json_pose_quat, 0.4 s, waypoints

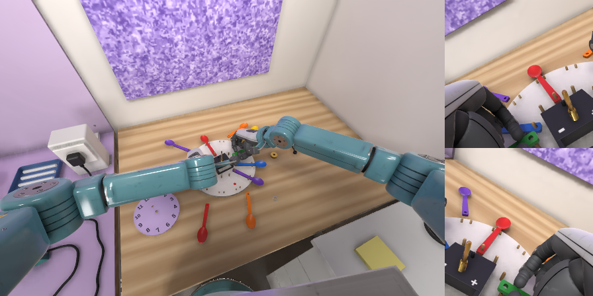R 542 -128 30, -7 30 -95, 95 31 3, 1, tips 18 34 106, 19 56 108, 7 45 64. L 495 -8 29, 12 -19 -97, -91 -41 -3, 1, tips 18 -34 107, 19 -55 108, 7 -44 63. Base. Head -9 51. Camera 136 -12 579, 62 -10 -78, -15 -99 0
{"right": {"position": [0.542, -0.128, 0.030], "rotation": [0.117, -0.576, -0.802, -0.105], "gripper": 0.001, "thumb": [0.018, 0.034, 0.106], "index": [0.019, 0.056, 0.108], "middle": [0.007, 0.045, 0.064]}, "left": {"position": [0.495, -0.008, 0.029], "rotation": [0.049, 0.834, -0.540, 0.103], "gripper": 0.001, "thumb": [0.018, -0.034, 0.107], "index": [0.019, -0.055, 0.108], "middle": [0.007, -0.044, 0.063]}, "base": [0.000, 0.000, 0.000], "head": [-0.155, 0.889]}

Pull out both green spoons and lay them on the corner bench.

{"right": {"position": [0.568, -0.170, 0.038], "gripper": 0.000, "thumb": [0.018, 0.038, 0.105], "index": [0.020, 0.052, 0.106]}, "left": {"position": [0.524, 0.060, 0.038], "rotation": [0.058, 0.792, -0.600, 0.095], "gripper": 0.000, "thumb": [0.019, -0.041, 0.103], "index": [0.020, -0.047, 0.103]}}
